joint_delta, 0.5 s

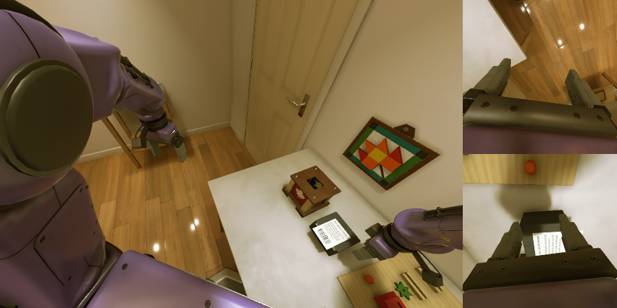R joints 149 13 -19 128 4 -21 -60, 367 -367 124, 0 1 -100, -69 72 0, 64. L joints 170 -18 -24 121 44 -70 -16, 400 330 329, 0 0 -100, 0 100 0, 94. Torso joints 800. Base. Camera 125 24 715, 65 20 -74, 30 -95 0

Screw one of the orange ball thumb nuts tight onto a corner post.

R444624406502405617387500 L499501499500499501499500 B500500500
